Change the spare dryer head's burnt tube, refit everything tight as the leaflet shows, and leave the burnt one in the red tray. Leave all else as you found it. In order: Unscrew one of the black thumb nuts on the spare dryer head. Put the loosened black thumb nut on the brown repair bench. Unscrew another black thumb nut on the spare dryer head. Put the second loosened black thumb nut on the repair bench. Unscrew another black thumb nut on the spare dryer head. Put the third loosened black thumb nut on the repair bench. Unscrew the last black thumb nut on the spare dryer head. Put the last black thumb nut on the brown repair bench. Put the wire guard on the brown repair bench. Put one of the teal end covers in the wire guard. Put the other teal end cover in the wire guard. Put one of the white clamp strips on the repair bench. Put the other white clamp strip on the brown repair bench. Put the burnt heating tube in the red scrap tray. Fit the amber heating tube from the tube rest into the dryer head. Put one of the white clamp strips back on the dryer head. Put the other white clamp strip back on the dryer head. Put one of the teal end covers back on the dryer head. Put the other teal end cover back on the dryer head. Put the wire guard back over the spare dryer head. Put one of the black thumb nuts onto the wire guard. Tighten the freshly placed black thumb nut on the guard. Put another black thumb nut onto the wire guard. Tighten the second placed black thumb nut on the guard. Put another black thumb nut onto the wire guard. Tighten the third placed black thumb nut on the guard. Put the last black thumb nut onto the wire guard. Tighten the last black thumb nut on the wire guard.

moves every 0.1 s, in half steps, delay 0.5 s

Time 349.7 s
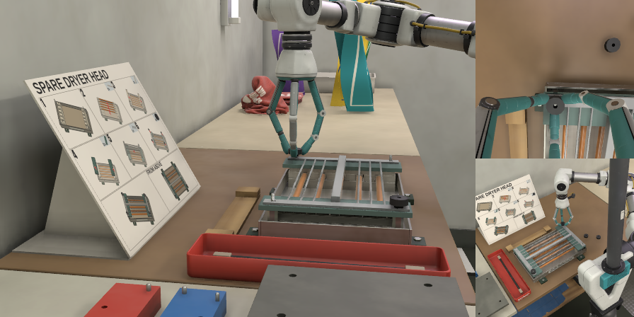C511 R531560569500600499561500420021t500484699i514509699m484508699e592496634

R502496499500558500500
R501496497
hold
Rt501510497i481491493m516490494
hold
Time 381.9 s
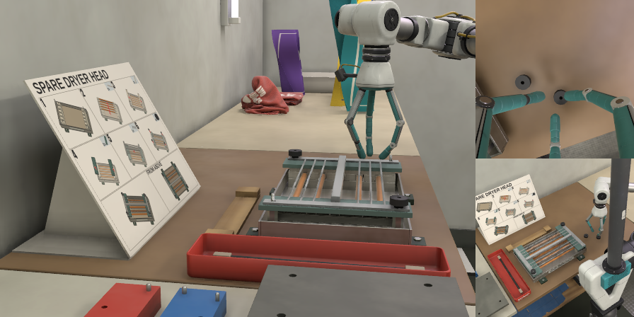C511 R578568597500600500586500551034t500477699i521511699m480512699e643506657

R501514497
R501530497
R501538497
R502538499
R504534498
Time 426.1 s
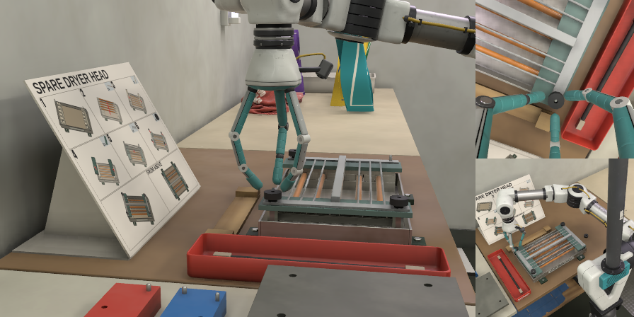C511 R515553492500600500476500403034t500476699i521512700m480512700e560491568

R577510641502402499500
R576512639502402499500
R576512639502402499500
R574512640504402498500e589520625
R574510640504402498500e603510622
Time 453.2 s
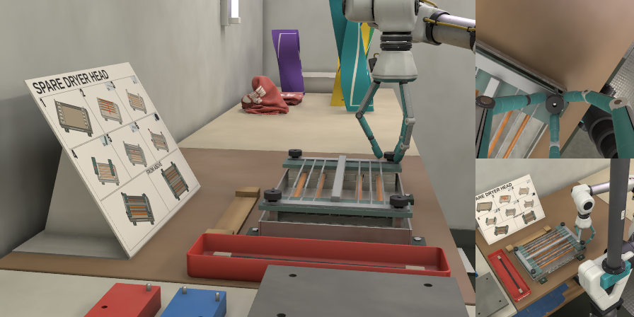C511 R577560559500600500600500500033t500478699i519511699m480511700e605496643

R503498496500346500500
R501498497500344500500e502520504
R501498497500344500500
R501498497500344500500
R501498497500344500500e505518506
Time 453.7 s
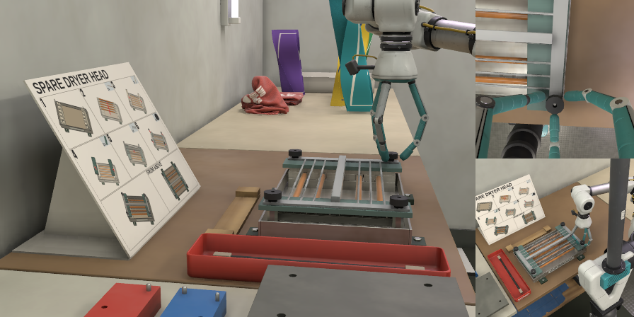C511 R577560559500600500544500590034t500477699i520512699m480511700e604499642

R501498497500344500500
R501498497500344500500
R503498496500344500500
R502498499500346500500e504520503
R502498499500346500500
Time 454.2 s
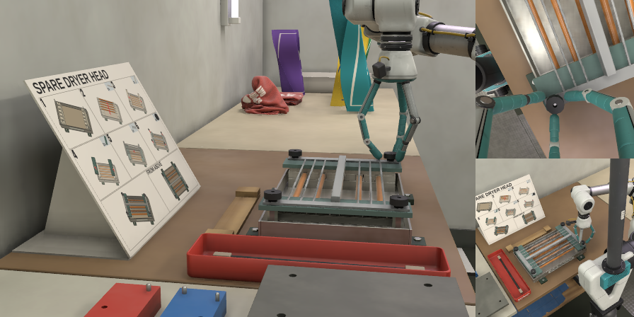C511 R577560559500600500438500579034t500477699i520512699m480511700e602503642

R501498497500344500500
R501498497500352500500e505514504
R501498497500394500500
R501498497501442502500
hold
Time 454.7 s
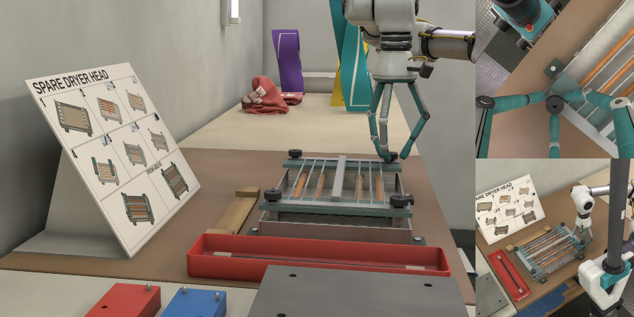C511 R577560559500600500402500479034t500477699i520512699m480511700e602507642

hold
hold
hold
R503498496500502500500t500504500i496498500m505498500
R503498496500506500500
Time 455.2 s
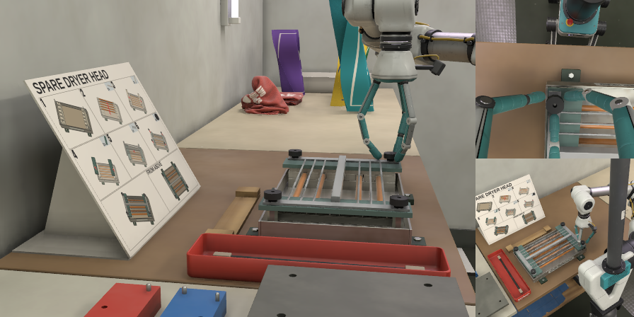C511 R577560559500600500438500422034t500477699i520512699m480511700e601509641

R503498496500512500500t500504500i496498500m505498500
R501498497500524500500t500504500i496497500m505497499
R501498497500548500500t500499500i496497500m501499499
R501498497500576500500t500501500i499499500m502498499
R501498497500608500500t500506498i492497497m508494497
R502498499500632500500t500510497i487494495m513491495e512488505
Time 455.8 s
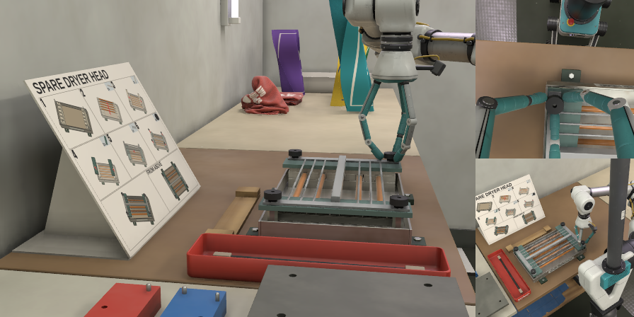C511 R577560559500600500436500423026t500480699i516510699m483510700e601509641

R502498499500646500500t500508498i489496496m511493496
R502498499500652500500t500508498i487495496m512492496
R501496497500656500500t500509497i485495495m513490495e513482507
R501496497500656500500t500510497i483494494m515489494
R503496496500656500500t500512496i481493493m517488493
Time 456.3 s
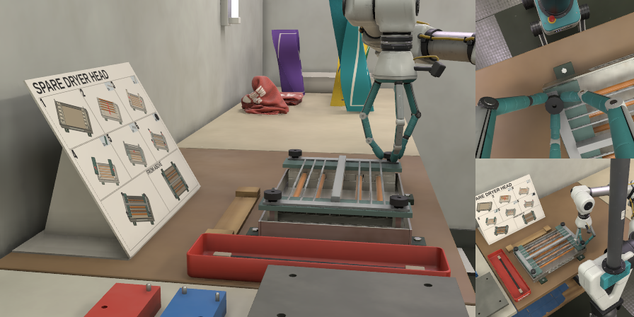C511 R577560559500600500405500470022t500482699i516507699m485509699e601508642

R504498498500656500500e514482506
R504498498500656500500i482494493
R504496498500656500500i481494493
R503496496500656500500e513484507
R503496496500656500500
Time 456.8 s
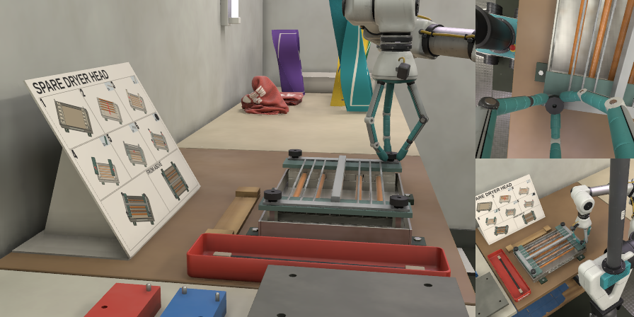C511 R577560559500600500430500572021t500483699i516506699m486510699e602504642

R503496496500656500500
R503496496500656500500e514480506
R503496496500656500500
R503496496500656500500
R503498496500654500500i480495493m516487493
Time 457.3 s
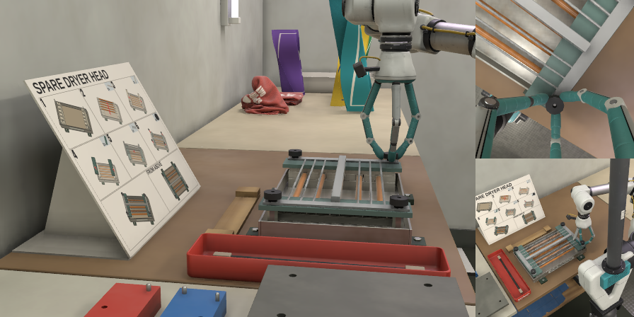C511 R577560559500600500535500594021t500483698i516506699m486510699e604500642

R503498496500654500500e513480503
R503496496502656499500
R501496497500656500500
R501496497500656500500
R501496497500656500500e513484503
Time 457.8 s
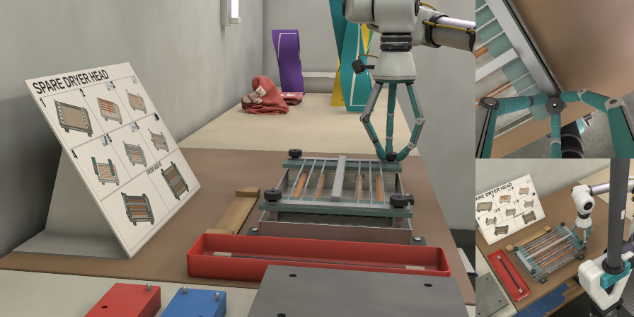C511 R577561559500600500600500499021t500483699i516506699m486510699e605496643

R500496496500656500500
R500496496500648500500
R501498497500606500500
R501496497500558500500
Ri482495494
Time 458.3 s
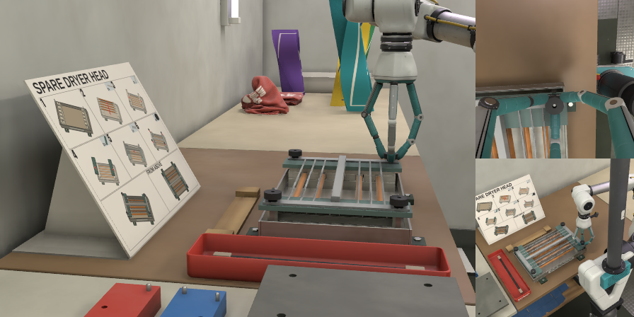C511 R577561559500600500553500415021t500483698i515507699m485509699e606492643

Rt500507498i487498496m512491495
hold
hold
R501496497500494500500t500504499i493499498m507495498
R501498497500482500500t500501500i500499500m501500500e510500506
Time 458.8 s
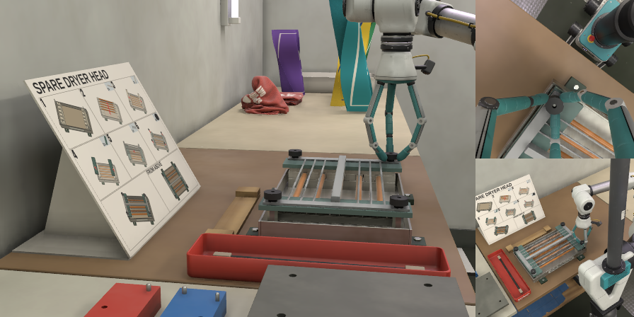C511 R577561559500600500487500401021t500483699i515507699m485509699e607490642

R501498497500452500500t500499500i501500500m499500500
R501496497500420500500t500498500i501501500m499501500
R501498497500386500500t500498500i502501500m499501500
R501498497500364500500t500498500i502501500m498502500e500522504
R501498497501352502500t500498500i502501500
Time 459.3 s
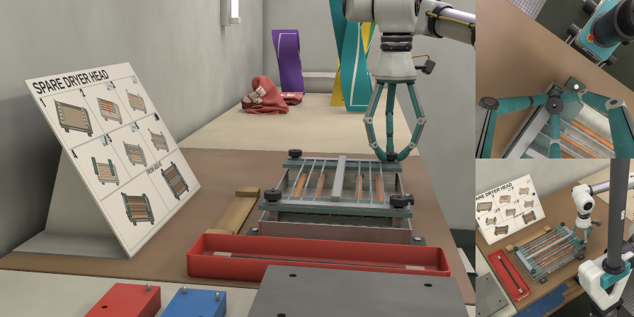C511 R577560559500600500490500401023t500482699i516507699m485510700e607490642

R503498496501346502500t500499500
R503496496501346502500t500499500i502502500m498501500e499522503
R501498497500344500500t500499500
R501498497500344500500i501502500m499500500e502518504
R501498497500344500500t500499500
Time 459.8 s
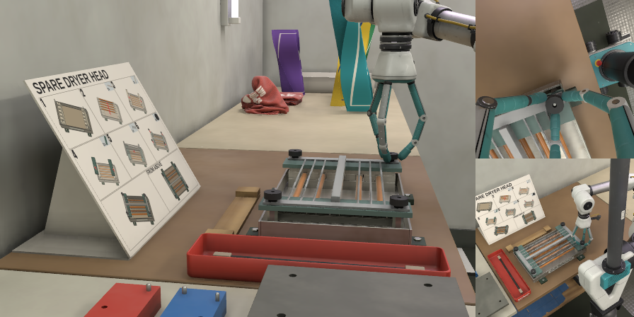C511 R577560559500600500563499422029t500479699i518509699m482511700e606492643

R501498497501344502500i500501500
R503498496501344502500e502520504
R503498496500344500500
R503498496500346500500
R501498497500346500500e502522504
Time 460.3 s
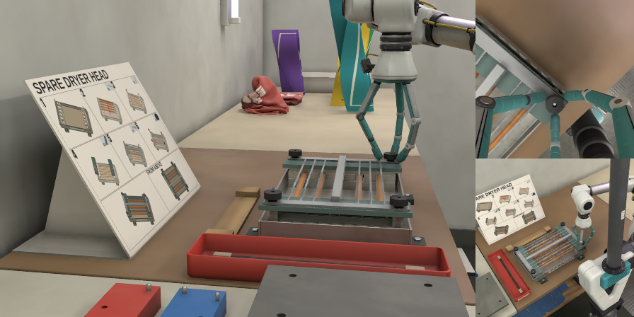C511 R577560559500600500597500522033t500477699i520511700m480512700e604496643

R502498499500344500500
R501498497500344500500
R501498497500344500500e505516506
R501498497500344500500
R501498497500344500500
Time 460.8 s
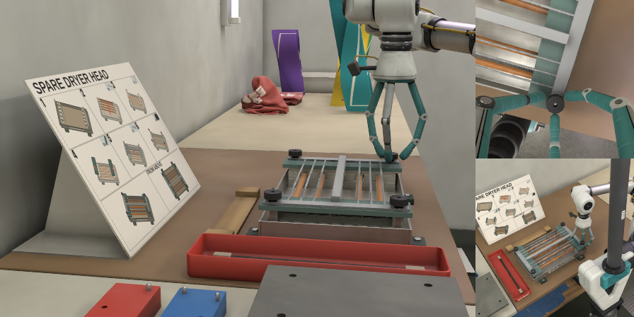C511 R577560559500600500523500597034t500477699i520512700m480512700e603501642

R501498497500344500500
R501498497500344500500e502522504
R502498499500346500500
R503498496500346500500e505514506
R503498496500344500500
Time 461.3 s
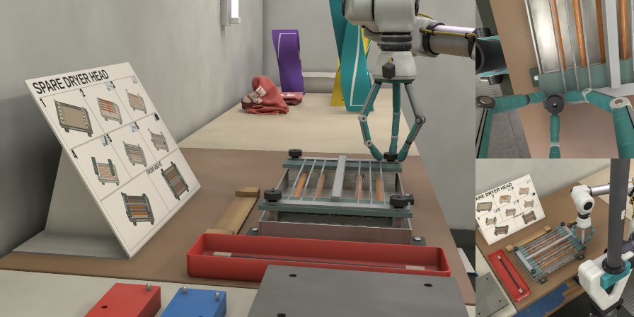C511 R577560559500600500422500563034t500477699i520512700m480512700e602504642

R501498497500352500500
R501498497500394500500
R501498497500442500500
hold
hold
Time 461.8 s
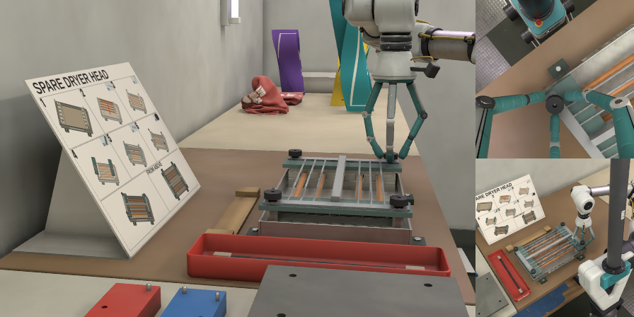C511 R577560559500600500409500458034t500477699i520512700m480512700e601508642

hold
hold
R501498497501502502500t500504501i496498500m505497500
R501498497501506502500
R501498497500512500500t500505500i496498500m505497500
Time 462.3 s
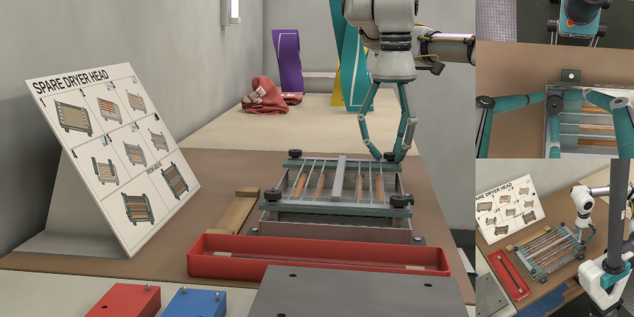C511 R577560559500600500438500421034t500477699i520512700m480512700e601509641

R501498497500524500500t500506500i496497500m505497500
R501498497500548500500t500501500i496497500m501499500
R503498496500576500500t500502499i498499499m503498499e510492506
R503498496500608500500t500507497i491497497m508493496
R502498499500632500500t500512496i486495495m513490494
R502498499500646500500t500510497e515482508
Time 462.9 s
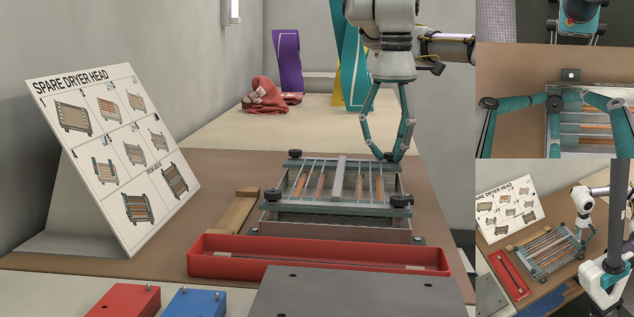C511 R577560559500600500434500425025t500481700i516509700m484510700e601509641

R501498497500652500500t500510497m513490495
R501496497500656500500t500510497i485496495m513488495
R501498497500656500500t500512496i483495494m515487493
R502496499500656500500t500513496i481494494m517486493e514480506
R502496499500656500500m518486492
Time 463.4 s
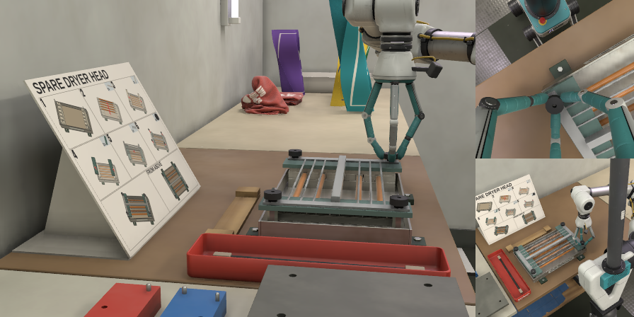C511 R577560559500600500400500491022t500483699i516507699m486510700e601507642

R504496498500656500500
R504498498500656500500i481495494m517487493
R504498498500656500500e513480504
R503498496500656500500
R503496496500656500500
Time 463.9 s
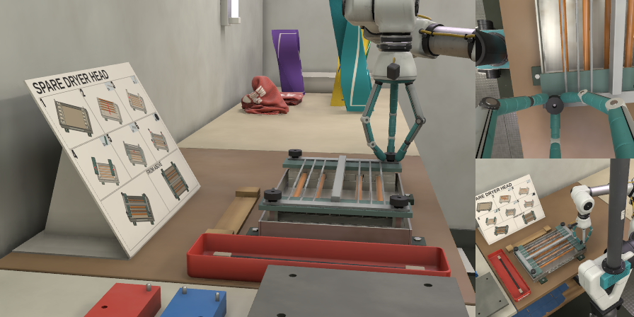C511 R577560559500600500448500586021t500483699i515507699m486509700e603503642

R503496496500656500500
R503496496500656500500e511484503
R503498496500654500500
R503498496500654500500i481495493m517486492
R503496496500656500500e513478503
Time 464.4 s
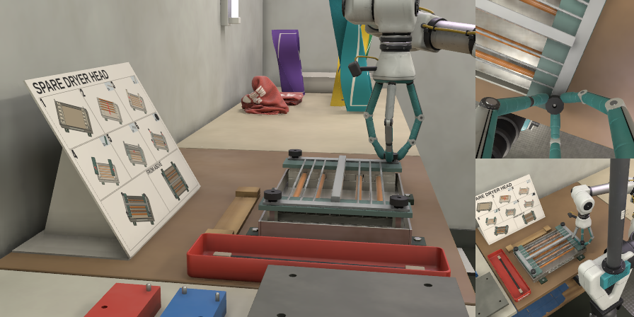C511 R577561559500600500555500584021t500483699i515508699m485509700e604499643

R503496496500656500500
R502496495500656500500
R502498495500656500500i481496494
R500496496500656500500e513480504
R500498496500656500500i480498494m516485493
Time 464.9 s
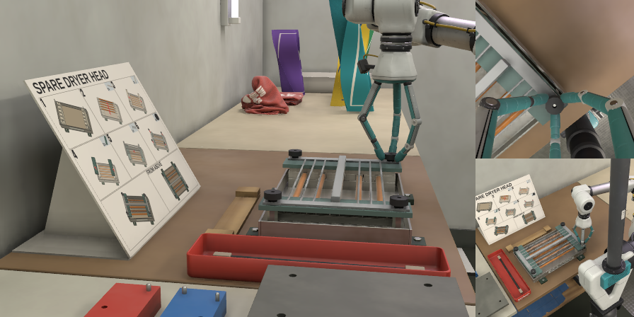C511 R577561559500600500599500488021t500483699i514508699m485509700e605496643

R501496497500648500500
R501498497500608500500i477499493m514481493
Rm511480493
R504496498500524500500i477500493m509478493
hold
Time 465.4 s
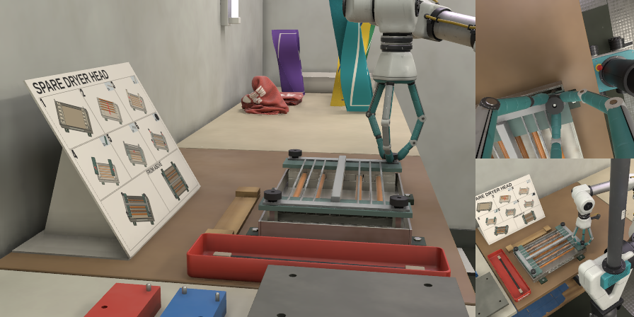C511 R577561559500600500533500406021t500483699i516506699m488512699e606491642

Rm508477493
hold
Rt500507498i489499497m506491497
Rt500501500i500499500m501500500
Rt500499500i501501500m499500500
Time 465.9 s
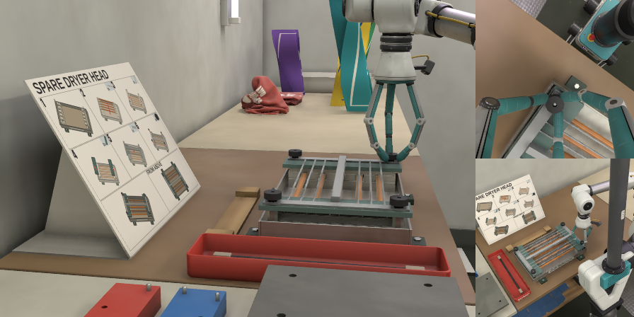C511 R577561559500600500487500401021t500483699i516507699m490512699e607489642

Rt500498500i501501500m498500500
R503498496t500498500i501502500m498499500
Rt500498500i502502500m497500500
Rt500492500i506505500m489502500
Rt500487500i510507500m483504500
Rt500484500i513509500m482505500
Rm489503500
